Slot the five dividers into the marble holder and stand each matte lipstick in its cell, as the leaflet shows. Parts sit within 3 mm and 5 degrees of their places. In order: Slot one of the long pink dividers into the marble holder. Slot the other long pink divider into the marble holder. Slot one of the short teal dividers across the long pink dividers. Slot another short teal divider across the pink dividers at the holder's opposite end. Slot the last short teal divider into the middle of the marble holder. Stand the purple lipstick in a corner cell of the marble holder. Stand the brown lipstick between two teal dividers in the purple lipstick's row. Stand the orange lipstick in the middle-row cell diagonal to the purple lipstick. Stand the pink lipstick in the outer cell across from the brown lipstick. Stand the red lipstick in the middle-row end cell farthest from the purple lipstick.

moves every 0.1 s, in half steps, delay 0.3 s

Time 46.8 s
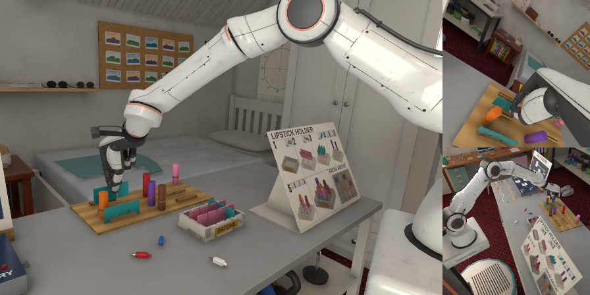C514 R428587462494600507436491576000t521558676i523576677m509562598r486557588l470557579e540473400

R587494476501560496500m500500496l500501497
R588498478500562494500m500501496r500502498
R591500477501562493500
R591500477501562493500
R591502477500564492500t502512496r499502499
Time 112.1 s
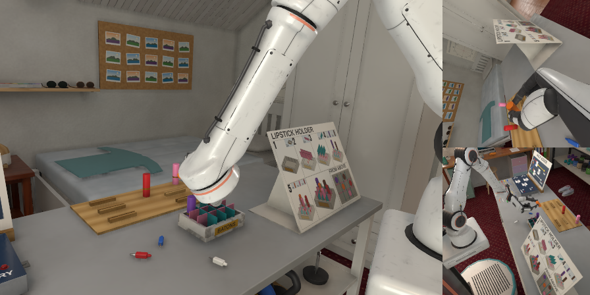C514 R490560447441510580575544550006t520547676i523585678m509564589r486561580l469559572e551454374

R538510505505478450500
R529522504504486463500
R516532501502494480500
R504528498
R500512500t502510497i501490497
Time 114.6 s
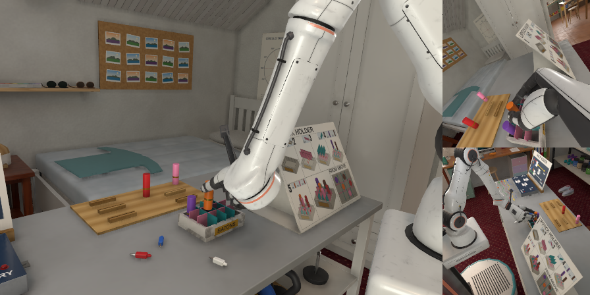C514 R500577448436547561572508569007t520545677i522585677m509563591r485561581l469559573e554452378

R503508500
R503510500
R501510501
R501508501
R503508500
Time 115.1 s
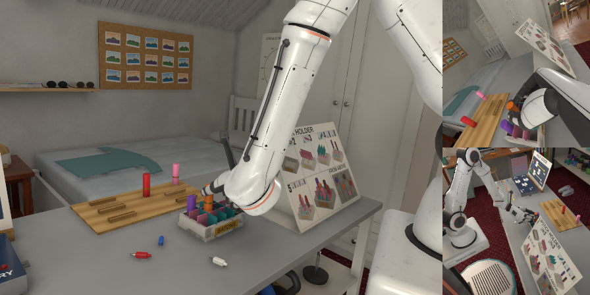C514 R500580448436547561572507570007t520545677i522585677m509563591r485561581l469559573e552454379

R503510500
R501510499
R500510500
R501508501
R503510500
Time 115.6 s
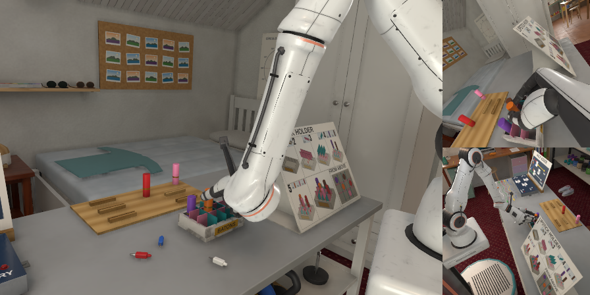C514 R500583448436547561572507569007t520545677i522585677m509563591r485561581l469559573e550456379

R503510500
R503510500
R503508500
R503508500t500506499i501494499m500500499
R503510500
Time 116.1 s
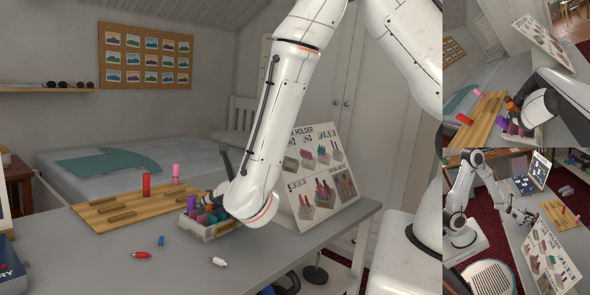C514 R500585448436547561572507569007t520545677i522585677m509563591r485561581l469559573e547458380

R501510501500502500500
R500508500
R503498500t500507498m500500501
hold
hold
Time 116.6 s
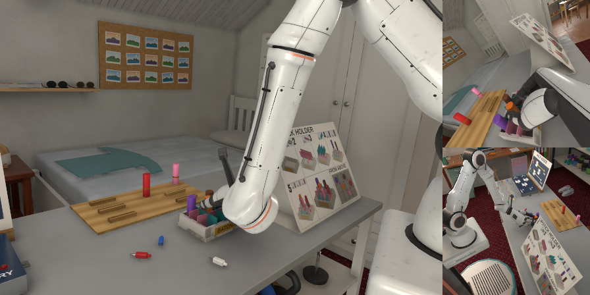C514 R500588448437547561572507569007t520545677i523585678m509563590r485561581l469559573e545460380

R500498500
hold
hold
R500496497t500505499i500495499l501499501
Rt500504499m500500502r500499502l501499502
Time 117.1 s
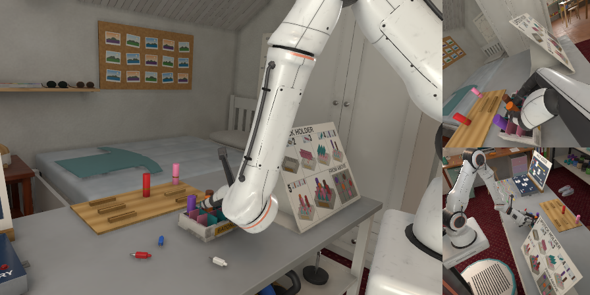C514 R501588448437547561572507569007t520546677i523585678m509563591r485561581l469559573e545460380

R500498497i501496499m500500503r500499503
R500500497t501503499m500500504r500499503l501499502
Rr500499502l501499502
R503500500m500500503r500499502l501499502
Ri500496499
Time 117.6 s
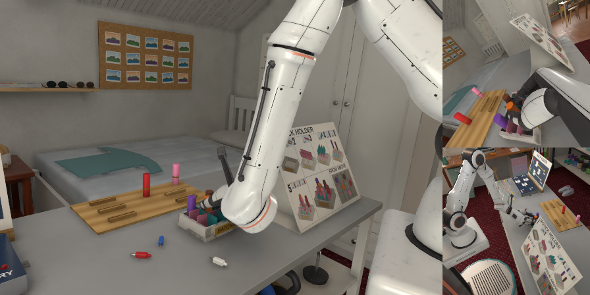C514 R500588447437547561572507569007t519546677i522585678m509563593r485560583l469558575e545460379

hold
Ri500497499
Rt500501500i500499500
Rt500499500i500501500m500500499
Rt500498500i500501500
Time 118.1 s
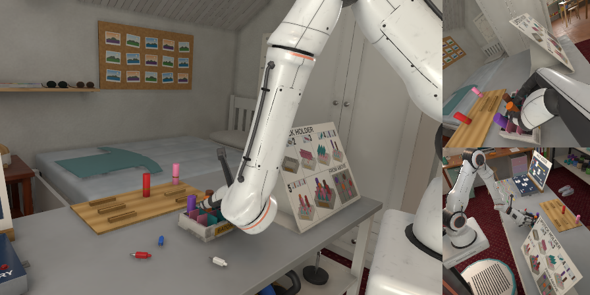C514 R500588447437547561572507569007t520545676i523585678m509563596r486559585l469557577e545460379

Rt500498500i500502500
Rt500497500i500503500
Rt500497500i499505500m500500501
Rt501498500m500499504r500500503l500500502
Rm499499507r500498505l500500504
Rt502500500m499499507r500497505
R503496500t501499500i499501500r500498504
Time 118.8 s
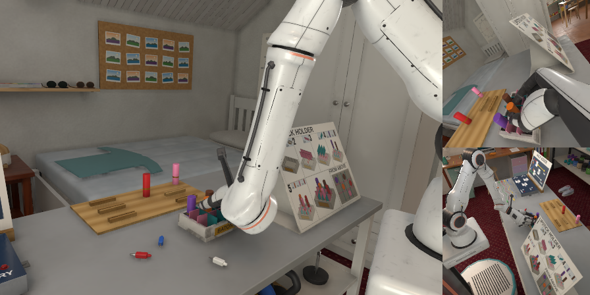C514 R500588447437547561572507569013t519542677i523589678m509563595r486559585l469557577e545460379

R503482500m500500503r500500503l501500502
R501466499m500501502
R500452500r500501502l500499502
R501440501
R500426506499504507500m500500501l500499501
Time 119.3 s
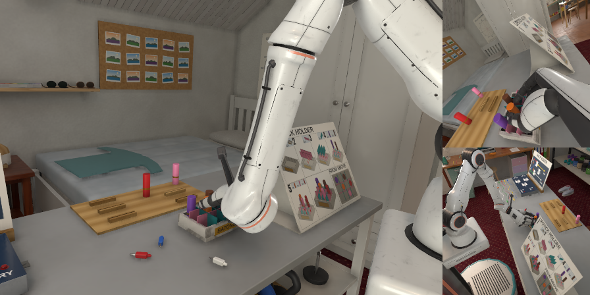C514 R500587447437547561572507569015t521540677i521592678m509561603r486556592l469557582e546459379

R499420510498510514500t501498500i501502500m499500501l501499501
R492442520496522529500
R486470528493534543500
R482494532492540550500t500499500
R482502532492540550500
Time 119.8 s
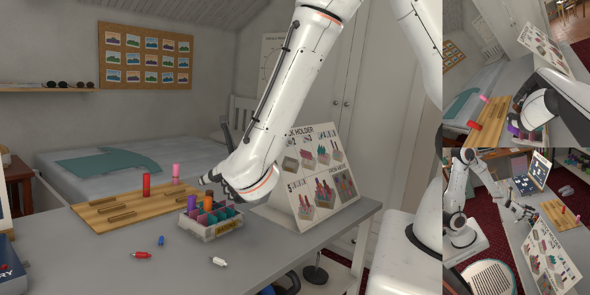C514 R500570448437545563574511566016t521540677i522593678m509562605r486557594l469556584e560448377

R482504532491538549500
R482502532492538550500
R482502532494538548500
R480502533494538548500
R480500533494538548500
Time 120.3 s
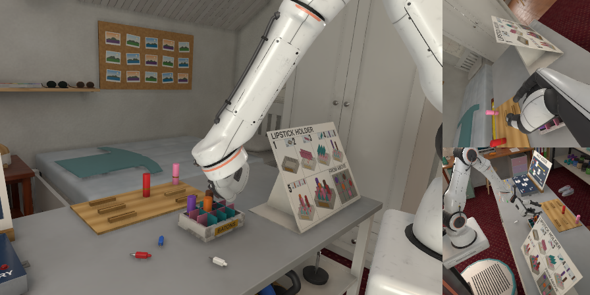C514 R496566456445526579580546540019t522538677i523594678m508562606r486557594l470555584e556451380

R480500533494540548500
R479500532495540547500m499500500
R477500534494540548500
R479498535495538547500i500501500
R479496535498538547500
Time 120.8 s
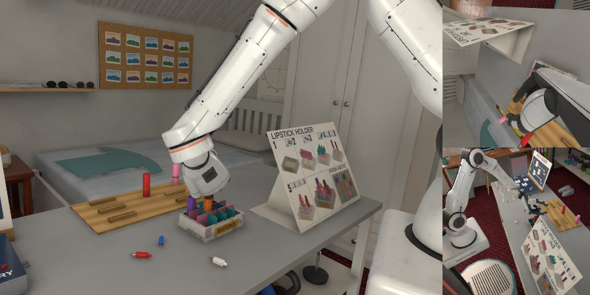C514 R491566466470510595559580510019t522538677i523594678m508562606r486557594l470555584e550456385

R479498535498540547500m499500500
R478496536497540548500i501501500
R479494538495540547500m498500500
R479494541498540547500m499499499
R479494541498542547500i501501500
